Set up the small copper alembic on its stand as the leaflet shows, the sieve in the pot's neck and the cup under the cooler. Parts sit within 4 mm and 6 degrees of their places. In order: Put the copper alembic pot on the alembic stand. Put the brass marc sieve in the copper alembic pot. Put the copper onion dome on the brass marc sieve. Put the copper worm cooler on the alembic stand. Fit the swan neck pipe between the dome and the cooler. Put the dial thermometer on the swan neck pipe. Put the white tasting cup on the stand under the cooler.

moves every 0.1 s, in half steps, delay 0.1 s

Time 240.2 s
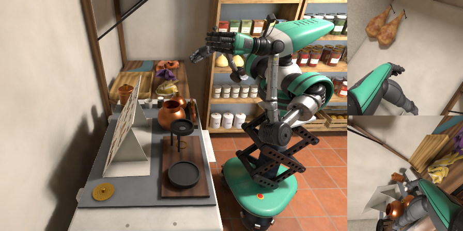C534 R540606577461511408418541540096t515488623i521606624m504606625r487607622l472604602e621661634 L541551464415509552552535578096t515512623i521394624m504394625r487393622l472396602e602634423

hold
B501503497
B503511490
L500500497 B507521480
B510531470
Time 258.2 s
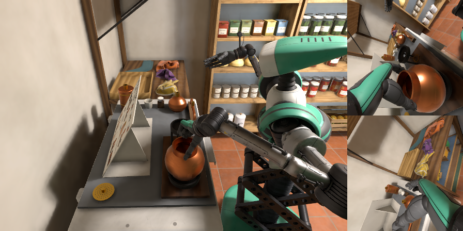C534 R556606554420511441450541576096t515488623i521606624m504606625r487607622l472604602e655661561 L512629399457590499502500400086t514504625i524403626m506403626r490457555l478459551e597600329

hold
L503498500498500501500
L503502500497500502500
L503504500497500502500
L503506500
L503506500
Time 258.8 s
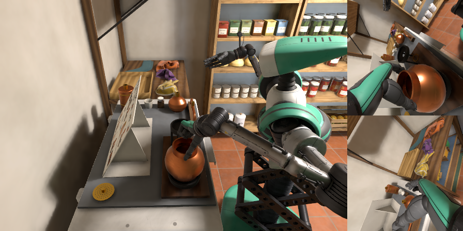C534 R556606554420511441450541576096t515488623i521606624m504606625r487607622l472604602e655661561 L512630399456590498502499400086t514504625i524403626m506403626r490457555l478459551e598600329

L503506500
L503506500
L500508500
L500508500
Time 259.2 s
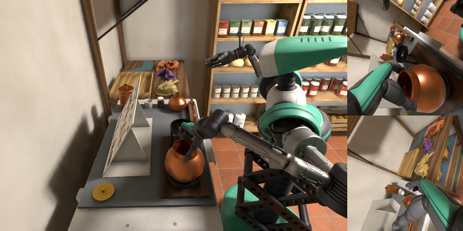C534 R556606554420511441450541576096t515488623i521606624m504606625r487607622l472604602e655661561 L512632399456590498502498400086t514504625i524403626m506403626r490457555l478459551e598600329

L503508500
L503506500t501465501
hold
hold
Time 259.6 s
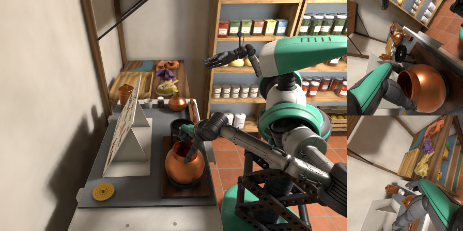C534 R556606554420511441450541576096t515488623i521606624m504606625r487607622l472604602e655661561 L512634399456590498502499400086t514504625i524403626m506404626r490457555l478459551e599600329

hold
L500498500t501471502i498518501m500518499
L500500500t500488502i499508501m500508500
Lt499500500i500499500m500500501
L500498500t500501500m500499500
L503490500t500501500i500498500m500498500
L504480499i500498500m500498499
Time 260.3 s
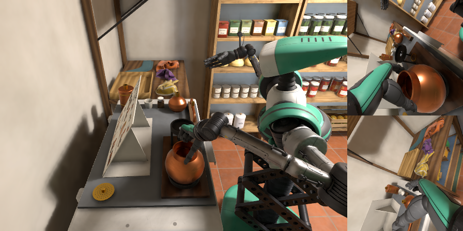C534 R556606554420511441450541576096t515488623i521606624m504606625r487607622l472604602e655661561 L512634399456590498502498400090t514507624i524402626m506402626r490457555l478459551e599600329

L507466500t500501500i500496500m500495500
L508458501t500503499i500494499m500492500r500501502l501502503
L508462501t500504499m501494500r500502506l501502505
L506474501t501503499r500504506l500501504
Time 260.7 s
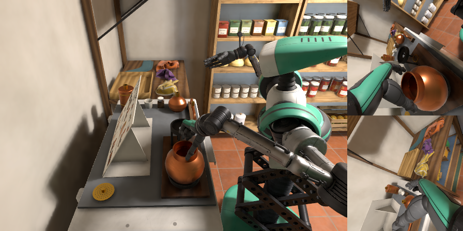C534 R556606554420511441450541576096t515488623i521606624m504606625r487607622l472604602e655661561 L514628399456590498502498400096t514508624i524397625m506397626r490457556l478459551e599600329

L503488500r500502506l500500502
L500496500t501501500i500499500r500501505l500500502
hold
hold
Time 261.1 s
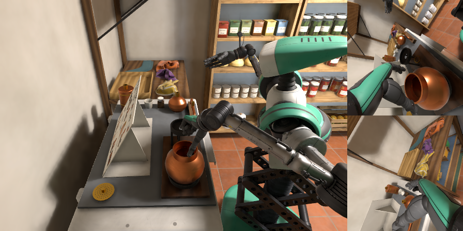C534 R556606554420511441450541576096t515488623i521606624m504606625r487607622l472604602e655661561 L514624399456590498502498400096t515512623i524395625m507394626r490460563l478460556e598600329

L483496493500496500500t500496501i500503501m500503500r500499501l501500503
L461494484502494499500t499491501i500509500m500508499
L436490472502490496500t499486501i500511501m500511500r500500501
L417488464501484494500t500487500i500510499m500512500
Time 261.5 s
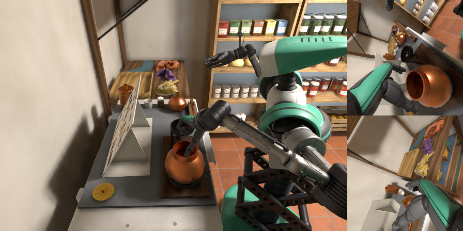C534 R556606554420511441450541576096t515488623i521606624m504606625r487607622l472604602e655661561 L511624398457590497505499400094t515508624i524400626m506397625r490460566l479461559e595601329

L405486460501482494500t500489500i500510500m500512500
L404486459504480495500t500488500i500511500m500512500
L417488464504474492500t500486500i500512500m500512500
L433490469503468490500t500488500i500511500m500512500
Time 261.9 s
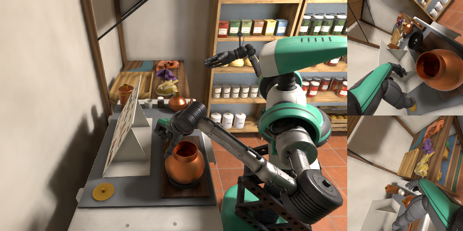C534 R556606554420511441450541576096t515488623i521606624m504606625r487607622l472604602e655661561 L492621390461592494516501401064t515492624i524414626m506413625r490460566l479461560e578609331

L428488468503468493500t500498500i500501500m500501500
L414490466503470493500t501487498i499506499m500507498r500500498l500500498
L401498468503474493500t500499500i500504500m500504500r500500499l500501500
L395510474501478494500t500498500
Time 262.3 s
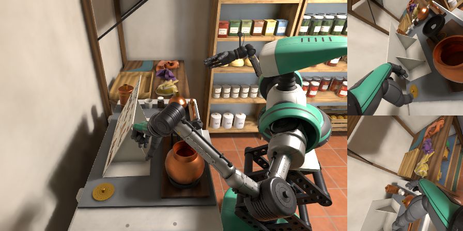C534 R556606554420511441450541576096t515488623i521606624m504606625r487607622l472604602e655661561 L476619382470595490537502407045t515481624i524422626m506421625r490460566l479461559e560621340

L403532489499482496500t500497500i500502500m500501500l500500501
L412554502499484496500t501483496i499508498m500507498r500499498l500499498
L422570512500486497500t500501500i500500499m500501500r500500501l500499500
L430580519500486500500i500498501r500500501e476514532
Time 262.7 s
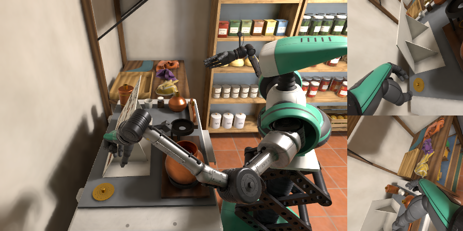C534 R556606554420511441450541576096t515488623i521606624m504606625r487607622l472604602e655661561 L456626379477597488550501413030t516473623i523429625m506427624r490460565l478461559e545624353

L434584521500488500500t499511502i501496501
L435584520500488500500
L446584517500490500500
L457580512500494500500
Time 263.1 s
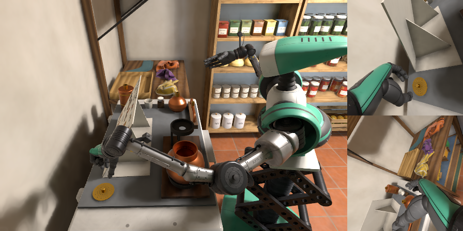C534 R556606554420511441450541576096t515488623i521606624m504606625r487607622l472604602e655661561 L442643383481597487557501418037t515479624i524427625m506427625r490460566l478460559e539627362

L474564504
L488544501500498503500
L497522500
hold
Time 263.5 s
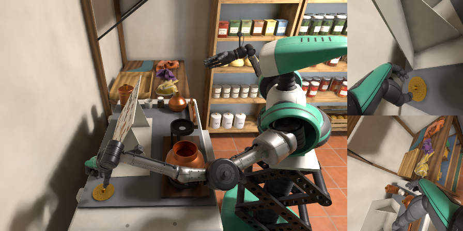C534 R556606554420511441450541576096t515488623i521606624m504606625r487607622l472604602e655661561 L436658385482597487560500420037t515480624i524427625m506427625r490460566l478460559e537630366

hold
hold
L498518497t500496500i500502500m500502500
L496536495t500494500i500505500m500505500
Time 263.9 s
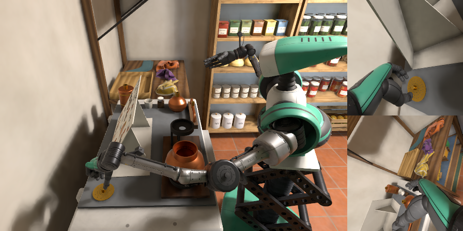C534 R556606554420511441450541576096t515488623i521606624m504606625r487607622l472604602e655661561 L435658385481597487560501420037t515479624i524427625m506427625r490460566l478460559e538631366

L496542495
L498534497t500495500i500505500m500505500
L499520498t500496500i500505500m500505500
Lt500496500i500505500m500505500
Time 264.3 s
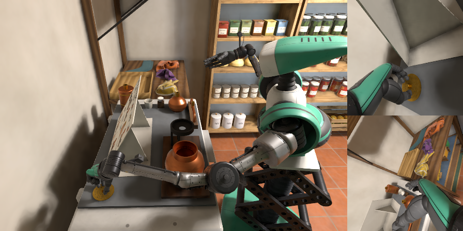C534 R556606554420511441450541576096t515488623i521606624m504606625r487607622l472604602e655661561 L435667384481597487560501420025t515473624i524433625m506433625r490460566l478460559e538633367

L500500500t500496500i500505500m500505500
Lt500496500i500505500m500505500
Lt500496500i500505500m500505500
Lt500496500i500505500m500505500
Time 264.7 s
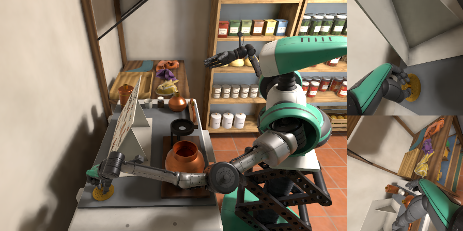C534 R556606554420511441450541576096t515488623i521606624m504606625r487607622l472604602e655661561 L435667384481597487560501420014t515468624i524439625m506439625r490460566l478460559e538634367

Lt500496500i500505500m500505500
Lt500501500i500505500m500505500
Lt500499500i499501500m500501500
Lt501491497i499503498m500503498r500500499l501500499
Lt501484495i498504498m499505497r500500497l501500498
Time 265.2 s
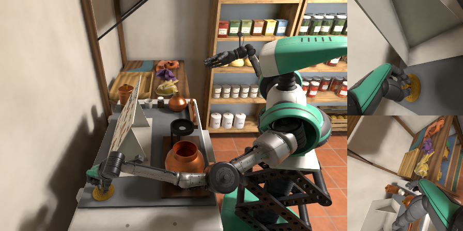C534 R556606554420511441450541576096t515488623i521606624m504606625r487607622l472604602e655661561 L435667384481597487560501420009t515468625i524444626m506444626r490460566l478460559e538634367

Lt502481493i498507497m499507496l501500497
Li498508497r500500497
Lm500508496r500500497l500500498
Lt501484495r500500497l500500498
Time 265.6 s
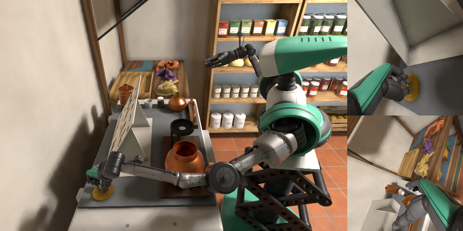C534 R556606554420511441450541576096t515488623i521606624m504606625r487607622l472604602e655661561 L435667384481597487560501420005t515464624i523443625m506444625r490460563l479460557e538634367

Lr500500497l500500498
hold
Lr500499497l500499498
L500496500
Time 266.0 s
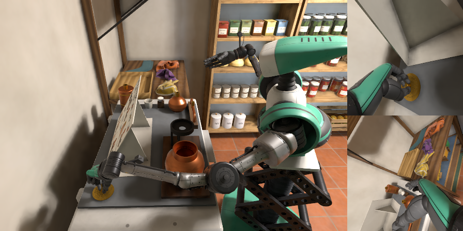C534 R556606554420511441450541576096t515488623i521606624m504606625r487607622l472604602e655661561 L435667384481597487560501420005t515464624i523444625m506444625r490460560l479460554e538634367

L502482499
L506466498r499499498l500499498
L522448496
L544438493500504500500
